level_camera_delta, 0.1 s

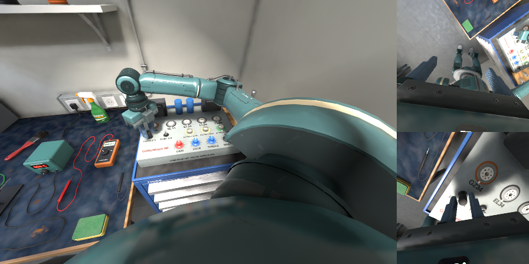R -200 373 378, 0 100 0, 51 0 86, 27. L -344 -33 25, 0 100 0, 65 0 76, 110. Base. Head -49 44. Camera 458, 0 70 71, 100 0 0

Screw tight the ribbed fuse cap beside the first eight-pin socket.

R500500500500445500500 L500500500 B500500500 E501500
